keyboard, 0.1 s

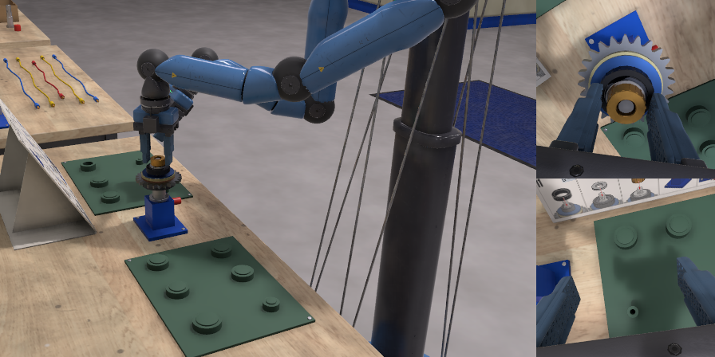R -282 601 1669, -58 76 -30, -45 1 89, 94. L -242 603 1474, 0 100 0, 99 0 -16, 44. Base. Camera 782, 1 40 92, 100 -3 0

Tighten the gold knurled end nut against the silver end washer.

L> q8 x40
